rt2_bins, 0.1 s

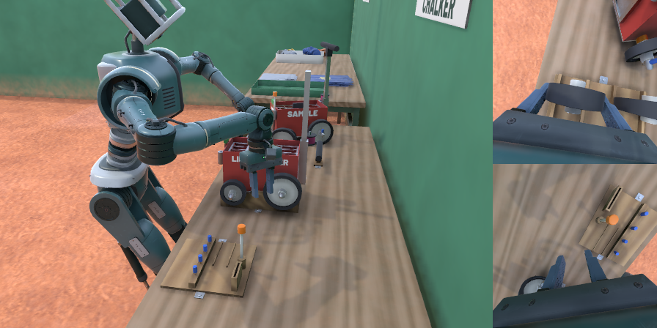R 426 -330 942, 6 -6 -100, -87 -50 -2, 38. L 395 474 822, 10 48 -87, 98 -19 1, 89. Base. Camera 383 -1380 1459, 0 92 -38, 100 0 0

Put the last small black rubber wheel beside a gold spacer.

0 128 128 128 128 128 128 167 132 124 133 128 128 113 72 128 128 128
